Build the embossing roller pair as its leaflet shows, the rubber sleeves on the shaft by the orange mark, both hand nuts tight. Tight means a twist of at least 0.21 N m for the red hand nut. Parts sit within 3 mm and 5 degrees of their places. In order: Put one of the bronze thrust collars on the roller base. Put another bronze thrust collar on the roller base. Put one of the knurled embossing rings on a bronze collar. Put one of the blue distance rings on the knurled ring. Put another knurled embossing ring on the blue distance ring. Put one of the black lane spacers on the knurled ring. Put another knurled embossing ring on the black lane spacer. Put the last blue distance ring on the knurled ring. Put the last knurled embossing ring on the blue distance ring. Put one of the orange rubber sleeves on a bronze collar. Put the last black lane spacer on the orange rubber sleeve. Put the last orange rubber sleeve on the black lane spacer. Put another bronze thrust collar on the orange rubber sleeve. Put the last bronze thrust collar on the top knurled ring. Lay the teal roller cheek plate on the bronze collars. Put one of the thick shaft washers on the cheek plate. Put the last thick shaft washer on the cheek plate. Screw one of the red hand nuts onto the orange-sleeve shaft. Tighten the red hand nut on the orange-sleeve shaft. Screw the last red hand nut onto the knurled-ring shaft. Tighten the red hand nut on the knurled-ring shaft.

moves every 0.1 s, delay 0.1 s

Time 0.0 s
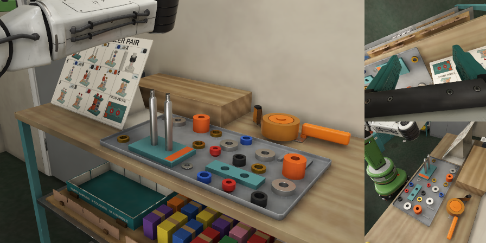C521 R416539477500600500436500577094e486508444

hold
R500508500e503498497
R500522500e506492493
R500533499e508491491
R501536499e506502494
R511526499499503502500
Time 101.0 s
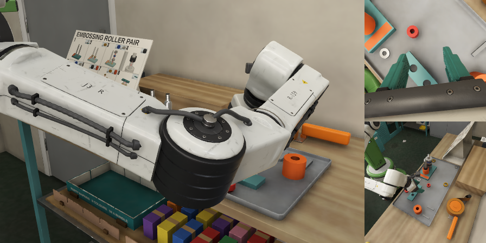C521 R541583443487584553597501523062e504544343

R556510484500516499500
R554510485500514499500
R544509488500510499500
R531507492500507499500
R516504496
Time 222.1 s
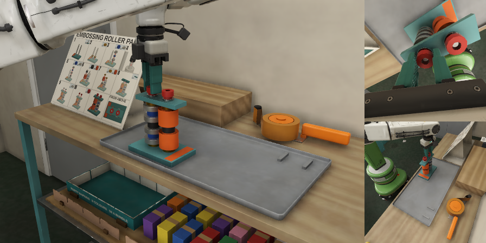C521 R482562470500600500530500405029e509489393

R500499500499540500500e498494501
R500499500500518500500
R500499500500506500500
hold
hold
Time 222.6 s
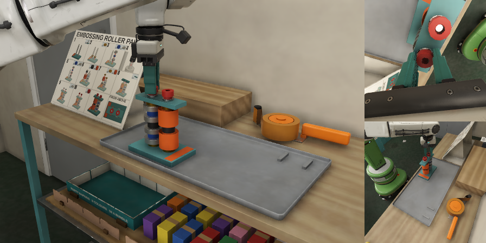C521 R481562470500600500485500401029e509488393

R500500500500502500515
R500500500500502500509
hold
hold
hold
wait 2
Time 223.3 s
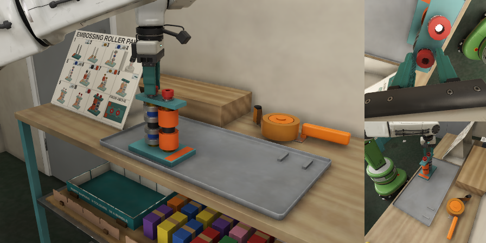C521 R481562470500600500484500401038e509487393

hold
R500484499
R500467500e499492494
R500450500e500496495
R500443500500500500525e499496497
R500448500e497491499
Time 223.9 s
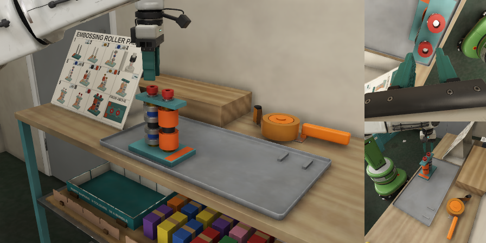C521 R482547470500600500484500401038e508485391

R499461500
R500479500
hold
hold
hold
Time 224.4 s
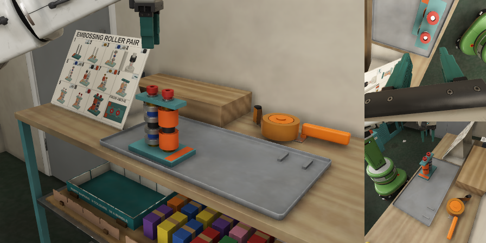C521 R482533470500600500484500401059e507481391

hold
hold
hold
hold
hold
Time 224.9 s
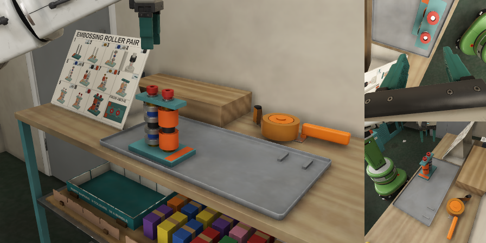C521 R482533470500600500484500401063e507481391

hold
hold
hold
hold
hold
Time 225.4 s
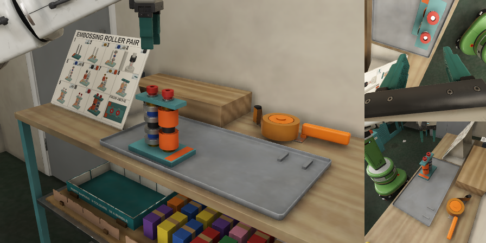C521 R482533470500600500484500401063e507481391

done
